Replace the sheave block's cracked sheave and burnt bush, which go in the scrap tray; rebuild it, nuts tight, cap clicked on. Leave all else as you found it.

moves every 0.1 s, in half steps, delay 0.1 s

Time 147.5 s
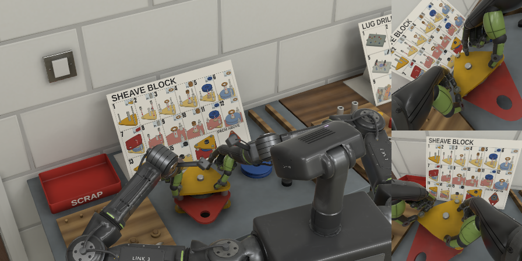C536 R495765560446583485469496595048t520504623i515590624m506543574r490540566l478539559e601734569 L469768549500600500495500400010t518472607i518435608m506457575r490460566l478461560e423745468

L510500491
Ri496498500 L478500484
Rt496499500 L458502498
Rt494499501 L453504518498500501500
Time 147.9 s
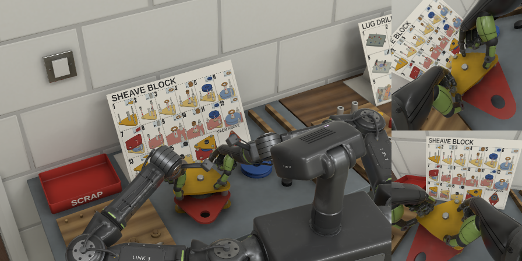C536 R495765560446583485468497595047t521504624i515589624m506543574r490540566l478539559e601734569 L469768547500600501494501400012t518472607i518432609m506457575r490460566l478461560e423744465

Rt495499500i495498500 L490502528
L530500529
L548498506
Rt496500500 L545500484
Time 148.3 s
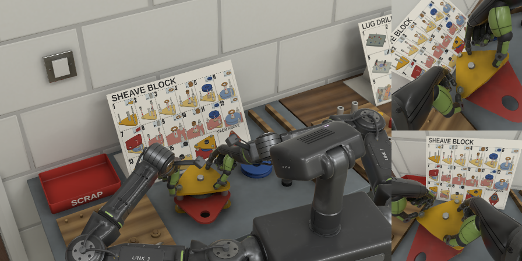C536 R495765560446583485468497595047t521503624i515589624m506543574r490540566l478539559e601734569 L468768551500600500494500400011t516472607i518435608m506457575r490460566l478461560e423745469

L514500479t504498499
L473500481
Ri496498499 L451500498t500499500
L451502519
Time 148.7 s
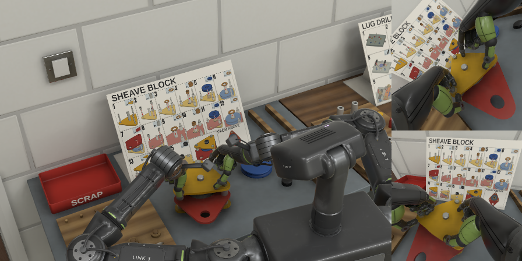C536 R495765560446583485468496595047t521504624i515589624m506543574r490540566l478539559e601734569 L470768547500600500494500400012t518471606i518432609m506457575r490460566l478461560e423745465

R500536500t496501500 L488500529
L529500527
L548500506
R501536498 L548500485
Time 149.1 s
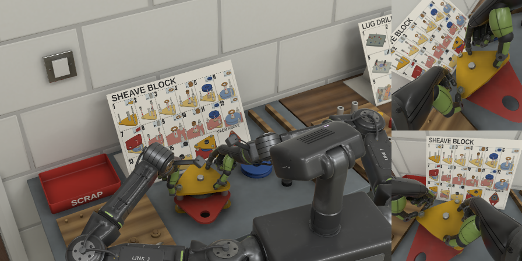C536 R495765560446583485468497595048t521503624i515589623m506543574r490540566l478539559e601734569 L468768551500600500495499400011t514472607i518435608m506457575r490460566l478461560e424745470

Rt496502501i496498501 L516500478
Rt496502501 L473500481
Rt496503501 L451500498
Rt494503500 L451502519
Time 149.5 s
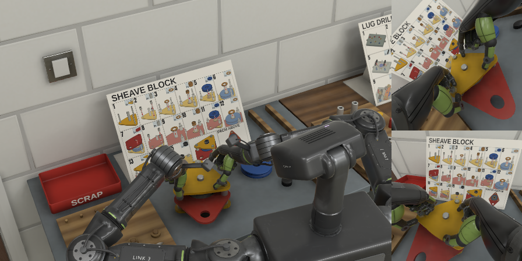C536 R495765560446583485468496595047t522504624i515590624m506543574r490540566l478539559e601734569 L471768547500600500494500400011t517471607i518433608m506457575r490460566l478461560e423745467

Ri495497500 L488502529
Rt495502500 L527500527
Rt494502500 L549500508e504494532
L546500486
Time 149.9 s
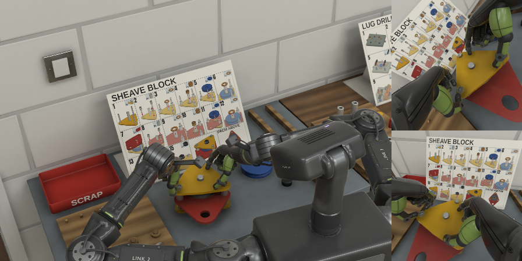C536 R495765560446583485469496595047t522504624i515590624m506543574r490540566l478539559e601734569 L468768550500600500494500400011t516472607i518435608m506457575r490460566l478461560e424745469

L514500477
Rt495503500 L473500479
Ri496496500 L452500500
L450502522
